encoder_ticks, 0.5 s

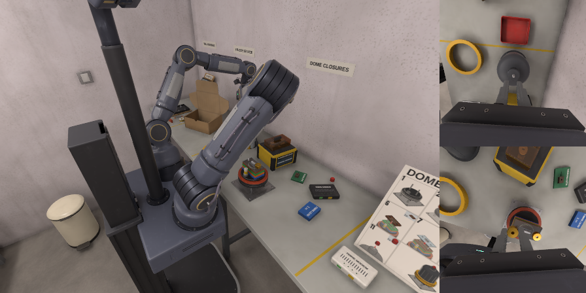R joints -4 34 40 105 -39 68 -142, 385 -24 1054, 1 0 -100, 42 -91 0, 24. L joints -2 38 3 70 -22 75 -79, 566 229 1069, 0 0 -100, 100 0 0, 16. Torso joints 573. Base. Camera -90 -644 1548, 40 74 -54, 86 -51 -7
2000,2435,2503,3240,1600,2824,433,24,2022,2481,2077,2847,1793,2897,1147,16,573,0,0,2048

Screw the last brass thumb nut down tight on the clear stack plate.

2051,2408,2544,3284,1595,2825,271,1,2022,2481,2077,2846,1793,2897,1147,16,573,0,0,2048
